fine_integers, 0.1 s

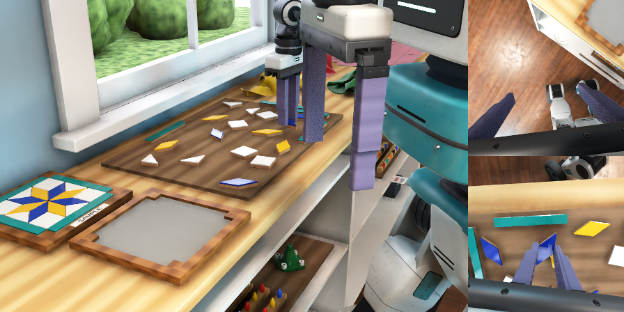R 169 -498 54, 0 0 -100, 81 59 0, 30. L 339 180 251, 0 0 -100, 0 -100 0, 128. Base. Camera 571 701 485, -20 -90 -39, -97 22 -2
16897,-49759,5359,-14176,-28015,47,3014,33933,17973,25099,-31410,-1,-1,12800,0,0,0

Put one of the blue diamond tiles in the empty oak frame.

20400,-46211,5365,-14940,-27600,-12,2462,33943,17963,25143,-31416,2,3,12800,-3,0,0
